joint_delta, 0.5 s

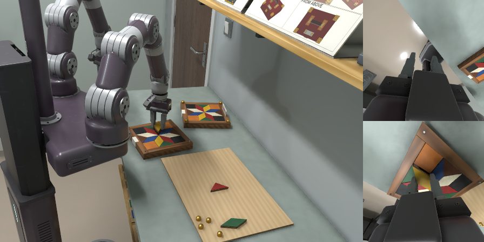R joints -34 33 35 83 0 29 0, 402 41 54, 0 0 -100, 56 -83 0, 34. L joints 35 17 15 120 1 28 -18, 325 370 159, 1 0 -100, 30 -95 1, 42. Torso joints 773. Base. Camera -314 -972 756, 56 67 -48, 79 -61 6

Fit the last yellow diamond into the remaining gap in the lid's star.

R501510503495500492500494 B500500500
